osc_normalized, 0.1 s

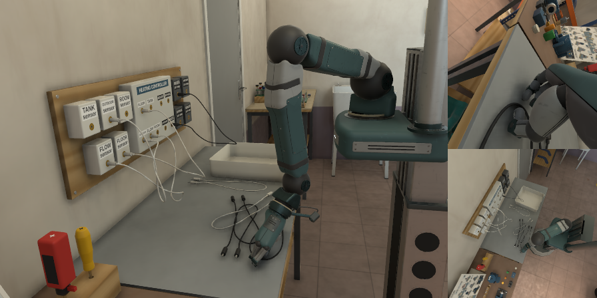R 345 312 -2, 34 -9 -93, 29 96 1, 8, tips 17 31 106, 18 64 107, 6 43 74. Base. Camera 173 1136 566, 28 -92 -28, -96 -28 -5

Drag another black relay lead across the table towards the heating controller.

[0.000, 0.000, 0.000, 0.000, 0.000, 0.000, 0.90, 0.000, 0.000, 0.000, 0.002, -0.013, 0.002, 0.000, 0.000, 0.000, 0.000, 0.000, 0.000]
